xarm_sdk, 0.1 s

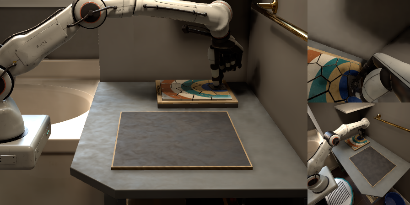R 787 269 53, 0 0 -100, 39 92 0, 9, tips 22 45 176, 22 89 178, 9 61 102, -14 58 91, -31 57 81. Base. Camera 520 -1418 535, 2 95 -32, 100 -2 0
arm.set_servo_cartesian([786.6, 268.9, 53.0, 179.9, -0.1, 156.8])
arm.set_gripper_position(55)
arm.move_thumb(21.6, 44.8, 176.1)
arm.move_index(22.2, 88.5, 177.9)
arm.move_middle(9.4, 61.3, 101.8)
arm.move_ring(-14.0, 58.0, 90.5)
arm.move_little(-31.0, 56.5, 81.4)
base.move(0.0, 0.0, 0.0)

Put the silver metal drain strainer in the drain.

arm.move_thumb(21.7, 44.5, 176.2)
arm.move_index(22.1, 88.3, 177.9)
arm.move_middle(8.4, 61.3, 104.8)
arm.move_ring(-14.0, 58.0, 93.5)
arm.move_little(-29.9, 55.2, 83.8)
base.move(-0.1, 0.2, 0.0)
